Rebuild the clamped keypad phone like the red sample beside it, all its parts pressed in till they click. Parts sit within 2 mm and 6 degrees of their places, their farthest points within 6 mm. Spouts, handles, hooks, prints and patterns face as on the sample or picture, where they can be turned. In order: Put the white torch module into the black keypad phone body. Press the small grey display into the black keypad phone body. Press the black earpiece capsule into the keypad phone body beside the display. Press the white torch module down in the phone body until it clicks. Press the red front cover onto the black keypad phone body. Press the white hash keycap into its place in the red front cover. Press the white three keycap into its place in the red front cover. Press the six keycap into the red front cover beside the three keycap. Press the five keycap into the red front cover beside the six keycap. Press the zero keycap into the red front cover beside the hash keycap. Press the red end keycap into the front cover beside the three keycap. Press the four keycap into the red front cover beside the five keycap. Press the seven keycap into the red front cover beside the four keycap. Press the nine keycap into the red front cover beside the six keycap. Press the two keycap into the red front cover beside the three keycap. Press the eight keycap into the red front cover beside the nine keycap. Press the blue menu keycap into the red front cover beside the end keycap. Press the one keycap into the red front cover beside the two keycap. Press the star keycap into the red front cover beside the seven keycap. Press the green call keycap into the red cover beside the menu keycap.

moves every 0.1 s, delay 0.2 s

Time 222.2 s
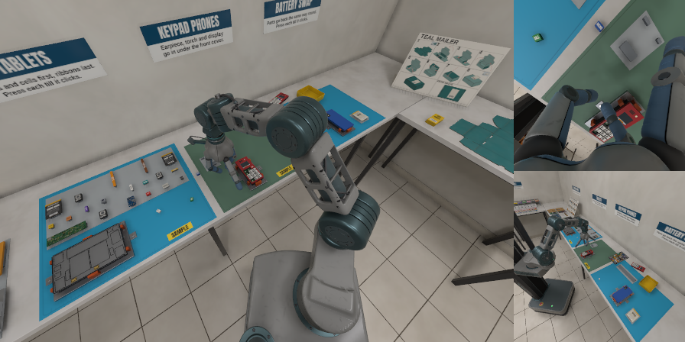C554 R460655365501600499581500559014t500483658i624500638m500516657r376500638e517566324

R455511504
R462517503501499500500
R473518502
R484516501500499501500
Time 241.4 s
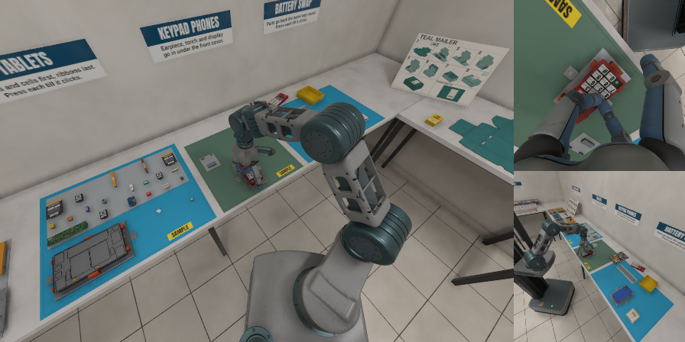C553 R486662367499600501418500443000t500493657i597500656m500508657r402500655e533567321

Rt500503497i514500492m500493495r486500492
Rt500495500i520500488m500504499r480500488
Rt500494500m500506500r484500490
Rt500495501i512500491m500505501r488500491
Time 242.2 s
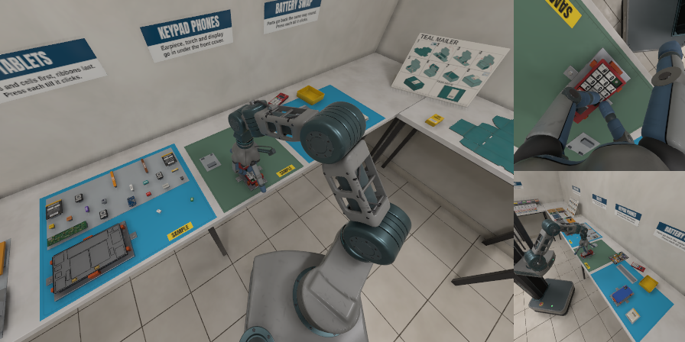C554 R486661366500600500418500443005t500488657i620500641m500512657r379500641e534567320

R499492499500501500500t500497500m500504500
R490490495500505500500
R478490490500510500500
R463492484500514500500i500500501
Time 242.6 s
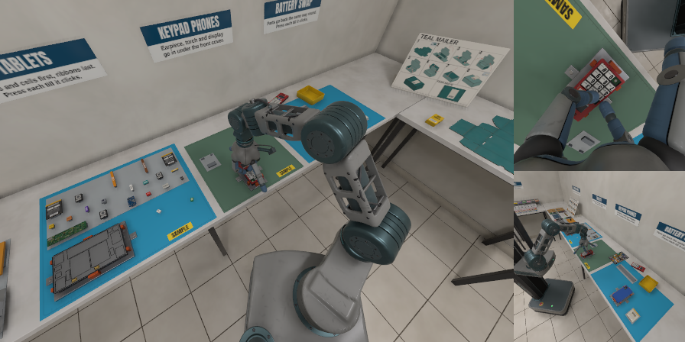C554 R486659366500600500417500444008t500486658i624500638m500513658r376500639e534566320

R453495479500516500500
R449498477500517500500
R449500477500517500500
R449500477500517500500
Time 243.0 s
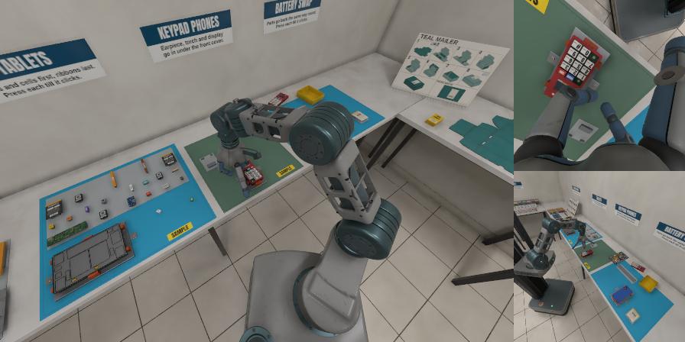C554 R471656359500600500408500461013t500484658i624500638m500516658r376500639e526566318

R449500477500517500500
R449500477500518501500e464513497
R449500476500518501500e463516496
R450500476500517501500
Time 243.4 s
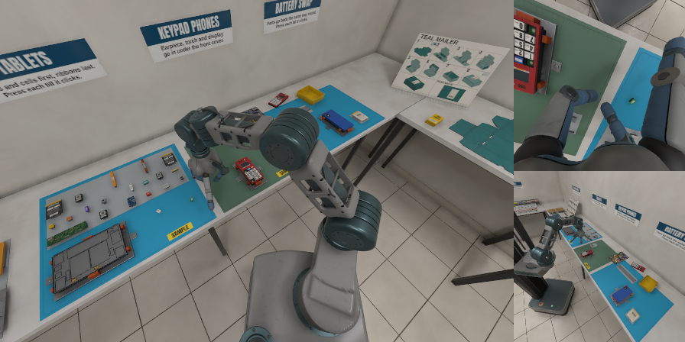C554 R450655349501600500401501486014t500484658i624500638m500516658r376500639e511569317

R449501477500517501500
R449502477500517500500
R450504477500517500500
R455508479500517501500
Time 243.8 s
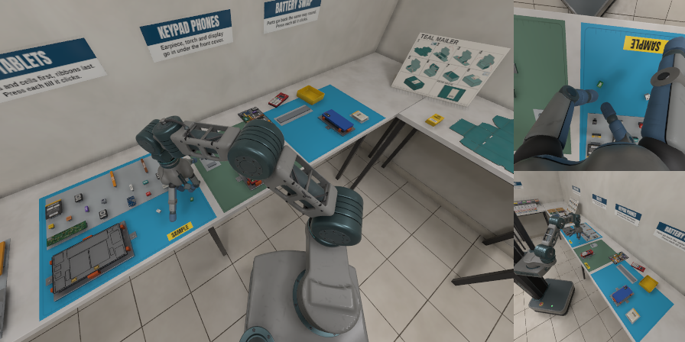C554 R428655339500600500401500512014t500484658i624500638m500516658r376500639e494575315

R462511483500517501500
R473517488500513501500
R484521493500508501500
R494514497
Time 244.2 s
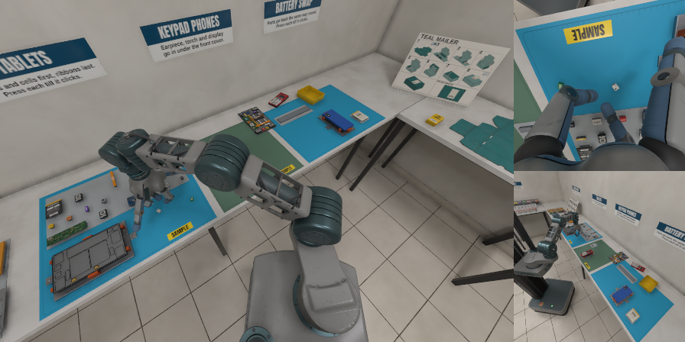C554 R408658330501600500407501537014t500484658i624500638m500516658r376500639e477582312

R499504500
hold
hold
R497506495
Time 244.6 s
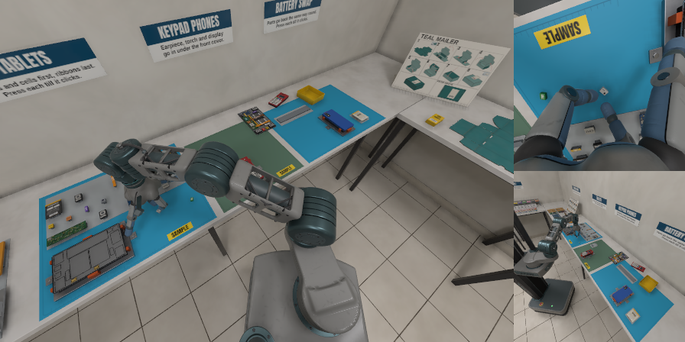C554 R404664328500600500410500544014t500484658i624500638m500516658r376500639e473586311

R495511491
R496511493
R499507498
R500504500
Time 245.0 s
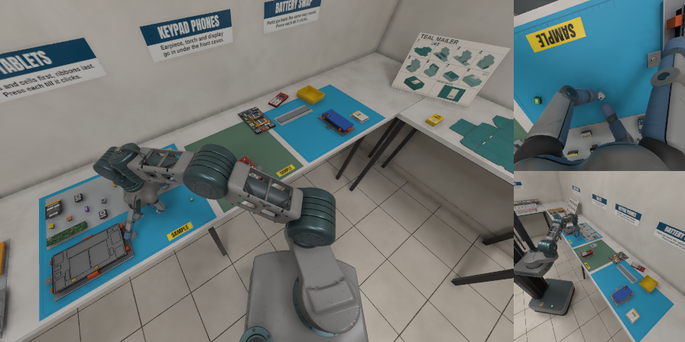C554 R403667325500600500410500543014t500484658i624500638m500516658r376500639e472587310

R500501500
hold
Rt500505500m500495500
hold
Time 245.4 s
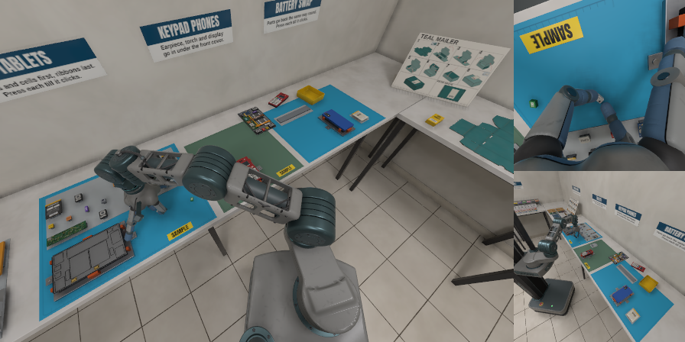C554 R402668325500600500410500543014t500484658i624500638m500516658r376500639e471588310

Rt500505500m500495500
Rt500505500m500495500
Rt500505500m500495500
Rt500505500m500495500
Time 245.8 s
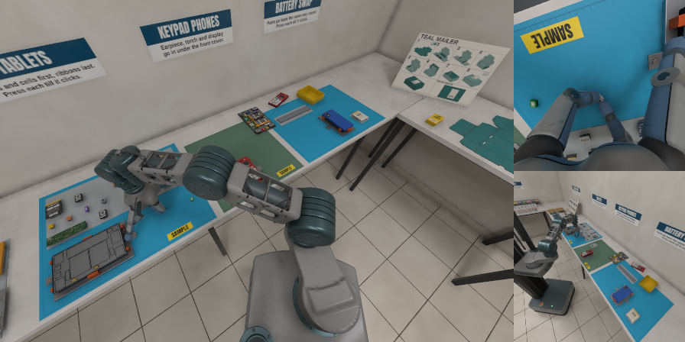C554 R402668325500600500410500543003t500489658i624500638m500512658r376500639e471587310

Rt500506497m500491496
Rt500514492i497500503m500480488r503500503
Rt500518488i494500506m500473481r506500505
Rt500520487i493500506m500469478r507500506
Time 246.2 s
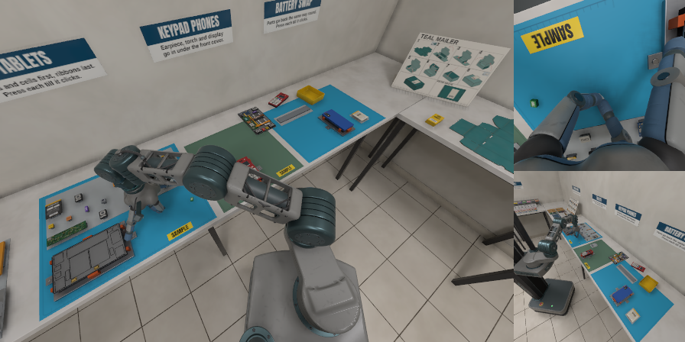C554 R402668325500600500410500543000t500493658i624500639m500508658r376500639e471587310

Ri492500506r507500505
Ri493500506r507500505
R500497500i493500505r507500505
R502491501500499500500i493500505r507500505
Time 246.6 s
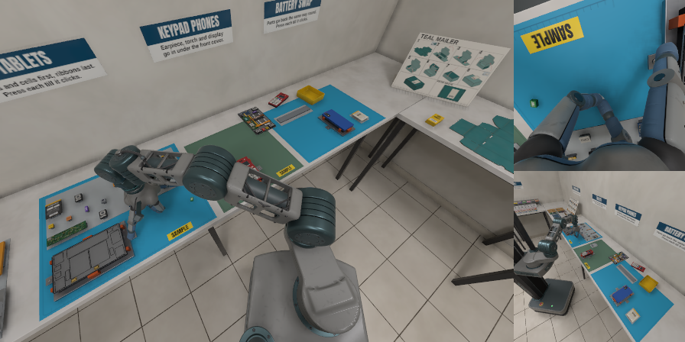C554 R402668325500600500410500543000t500494657i614500646m500508658r385500646e471587310

R510479504500495500500t500520487r507500505
R522469507500491500500i496500503r507500504e521484504
R535471511500488500500r506500504
R545481515500486500500i499500500r505500503
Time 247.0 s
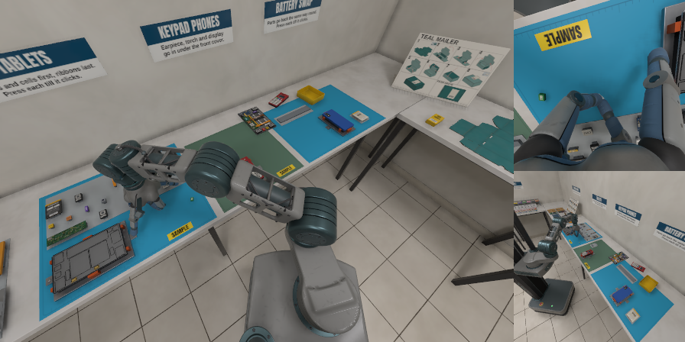C554 R405662326500600500408500539000t500494657i608500651m500508658r392500651e474585310

R550491517500484499500i502500499r504500502
R550497517500484499500r501500500
R549500517500485499500r501500500
R549500517500485500500r502500501
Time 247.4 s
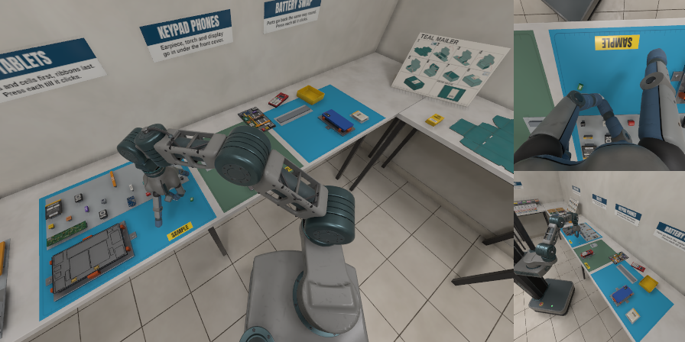C554 R424655333500600500402500518000t500494657i608500651m500508658r398500654e490576312

R550499517500485500500r504500502
R550499517500485499500
R549500517499485499500
R549500517499485499500
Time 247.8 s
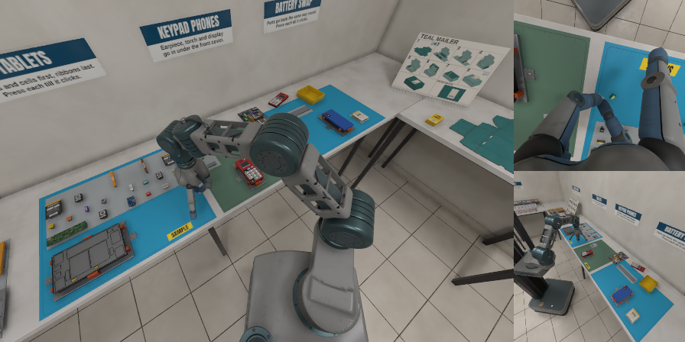C554 R448655342499600501400499492000t500494657i609500651m500508658r401500655e512568314

R550500517500485500500
R550500516500484500500
R549501516500484499500
R548502517500485499500
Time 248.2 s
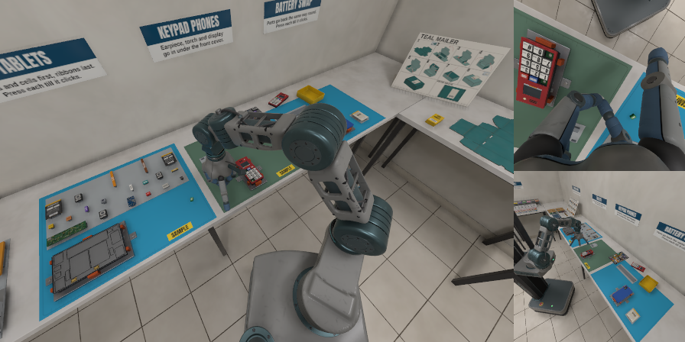C554 R467655348499600500404499473000t500494657i609500651m500508658r402500656e523564314

R544503515500485499500
R538505513500485500500
R526506509500489500500
R515506505500493499500
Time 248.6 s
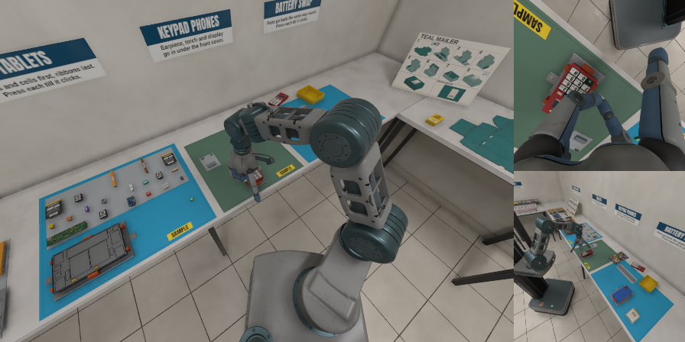C554 R486656355500600500413500451000t500494657i609500651m500508658r402500656e536561313

R506504502
R502502501e503505499
Re502505499
hold
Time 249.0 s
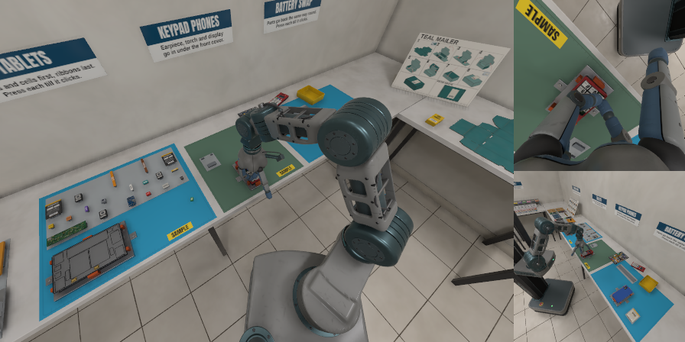C554 R492658357500600500418500443000t500494657i609500651m500508658r402500656e540560314

R499500500
R500503500
R500504500
R500505500
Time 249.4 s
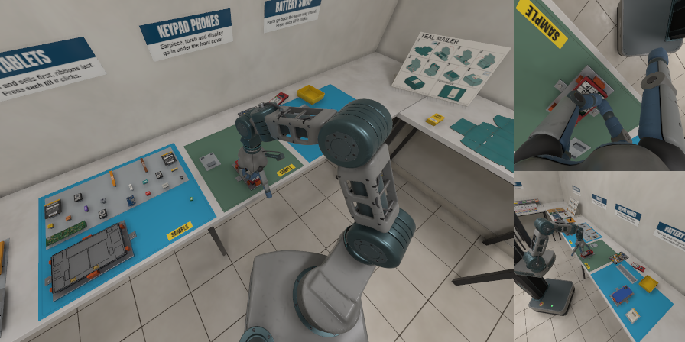C554 R492658357500600500418500443000t500494657i609500651m500508658r402500656e540561313

R500505500
R500505500
R500506500
R500509500
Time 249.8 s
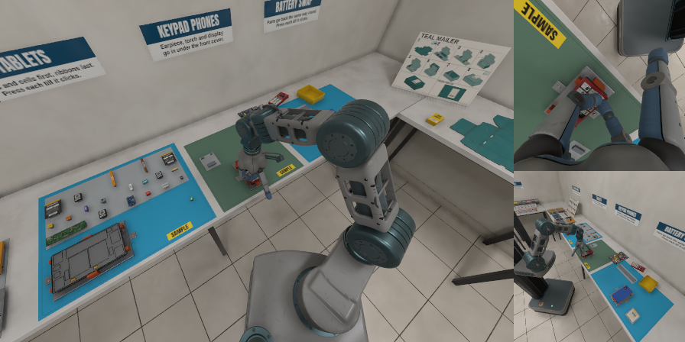C554 R492660357500600500418500443000t500494657i609500651m500508658r402500656e539561314

R500512500500500500500
hold
hold
R501505500
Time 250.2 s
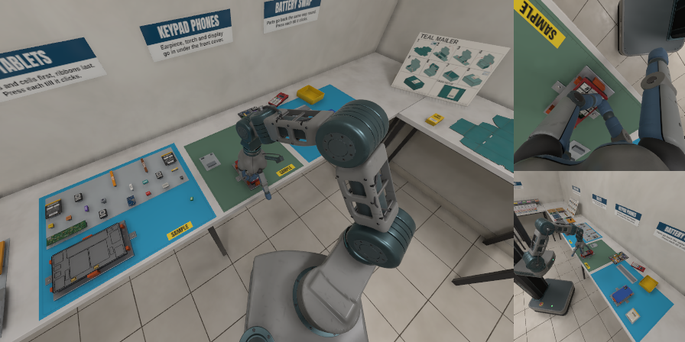C553 R492660358499600500418500443000t500493657i609500651m500508658r402500656e539562315

R501500500i501500499m500470478
R501499500t500514491i504500497m500477485r494500497
Rt500503497i506500496m500493494r485500491
Rt500494500i512500490m500504499r475500483
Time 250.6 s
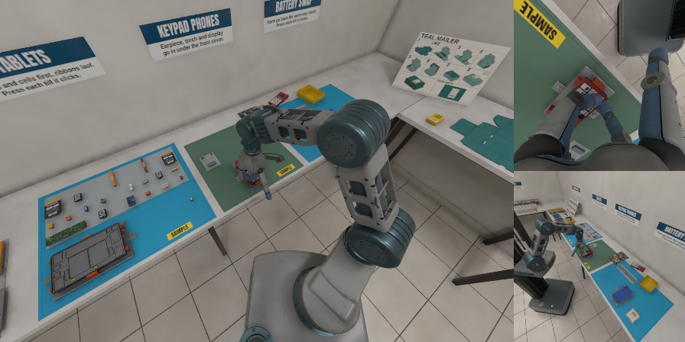C554 R492660357500600500418500443000t500494657i609500650m500508658r402500656e540561314

Rt500494500m500505500
R500499500i509500492r487500490
Rt500496501
Ri503500497
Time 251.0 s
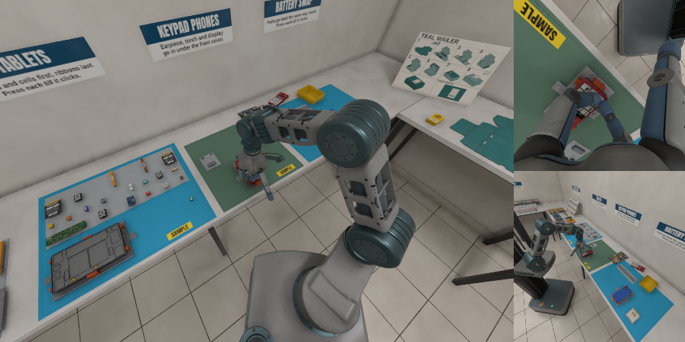C554 R492660357500600500418500443003t500489657i620500642m500511657r379500641e540561314

hold
R500499500
R500498500
R500495500
R499492500500499500500t500497500m500504500
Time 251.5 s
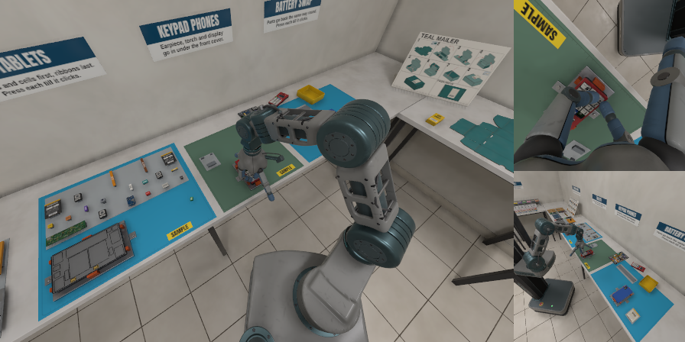C554 R492660357500600500418500443007t500486657i624500638m500513658r376500638e540561314

R492490498500494500500
R483490495500489500500
R472493492500485500500
R464495490500483500500
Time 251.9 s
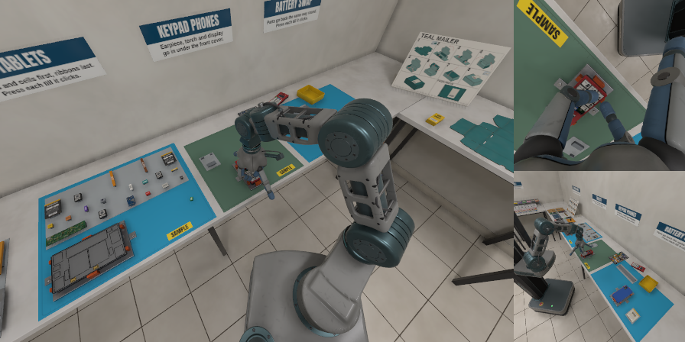C554 R491657357500600500420500440012t500484658i624500638m500515658r376500638e539560313

R460498489500482500500
R460499489500481500500
R461500489500481500500
R461500489500481500500e474510503
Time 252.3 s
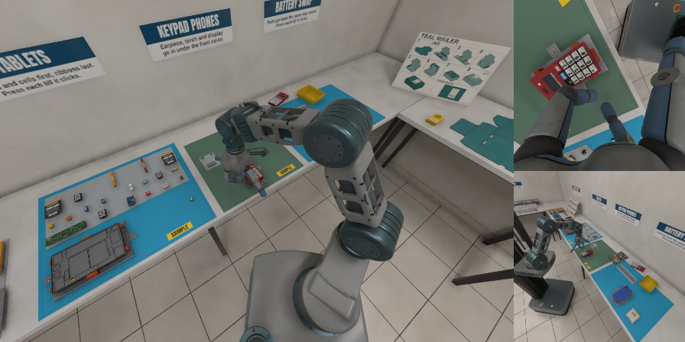C554 R477654352500600500436500423014t500483658i624500638m500516658r376500638e531561314

R461501489500482500500e474512502
R461500489500482501500
R460500489500481501500
R460500489500481500500
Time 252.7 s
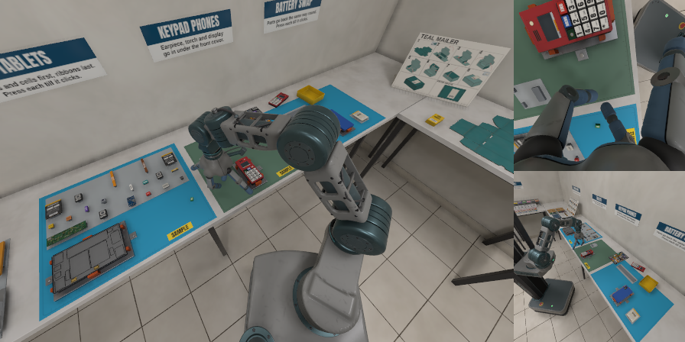C554 R460655348501600500461500408014t500483658i624500638m500516658r376500638e520566315

R461503489500482500500
R462505489500482501500
R465511490501481501500
R470516492501482501500
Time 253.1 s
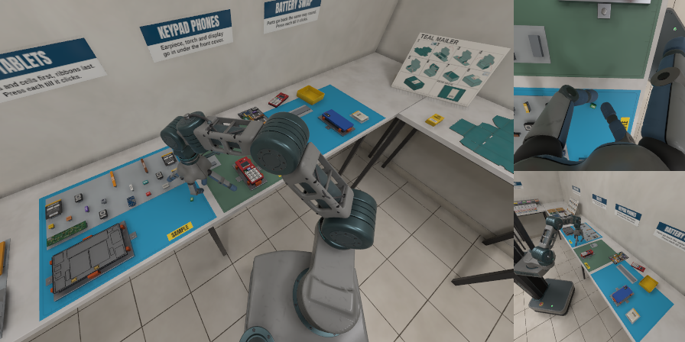C554 R443656343501600499488499401014t500483658i624500638m500516658r376500638e507571316

R479518494500487500500
R488516497500492500500
R496510499500496501500
R499503499
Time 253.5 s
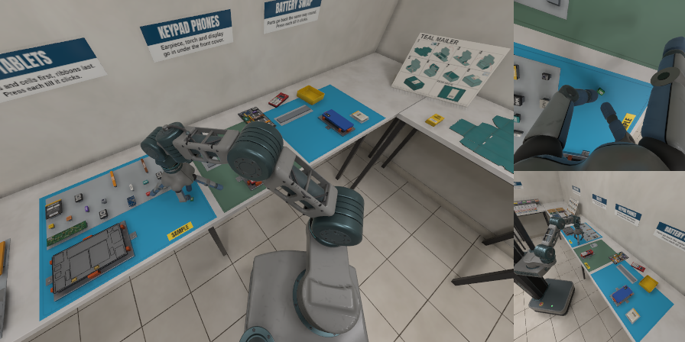C554 R430662339501600500513500401014t500483658i624500638m500516658r376500638e495576316

hold
hold
R504506499
R508511499
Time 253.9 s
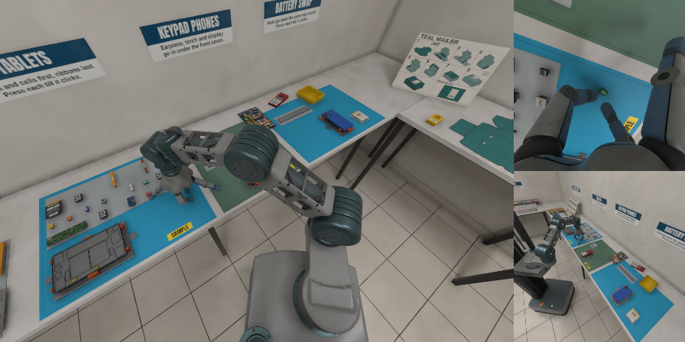C554 R429664339500600500516500401014t500483658i624500638m500516658r376500638e494578316

R507511500
R503507500
hold
hold
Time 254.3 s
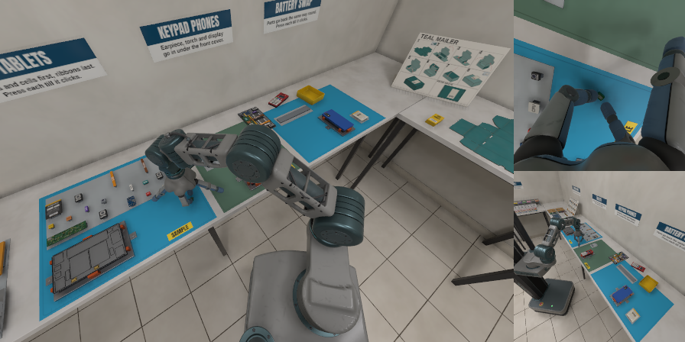C554 R431667338500600500516500401014t500483658i624500638m500516658r376500638e495578316

Rt500505500m500495500
hold
R500500500t500505500m500495500
Rt500505500m500494500
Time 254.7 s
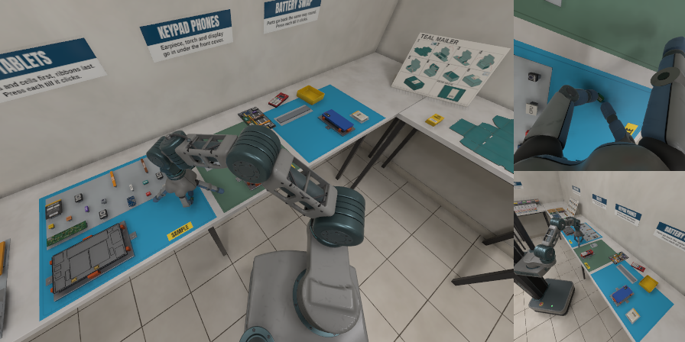C554 R431668338500600500516500401012t500484658i624500638m500516658r376500638e495578316

Rt500505500m500494500
Rm500496500
Rt500508495i499500501m500488493r501500501
Rt500516491i496500504m500477485r504500504
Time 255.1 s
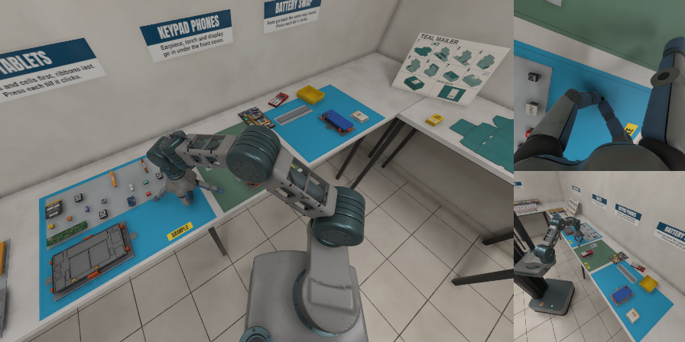C554 R431668338500600500516500401000t500491658i624500638m500509658r376500638e495578316

Rt500520487i493500506m500470478r507500506
Ri493500506r507500506
Ri493500506r507500506
Ri493500505r507500505
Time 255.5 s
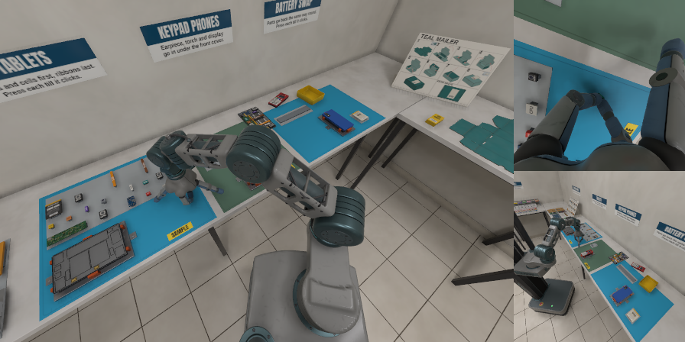C554 R431668338500600500516500401000t500493657i621500641m500507658r379500641e495578316

Ri493500505r506500505
Rr505500504
R500497500i494500504r506500504
R501491501500501500500i494500503r502500501
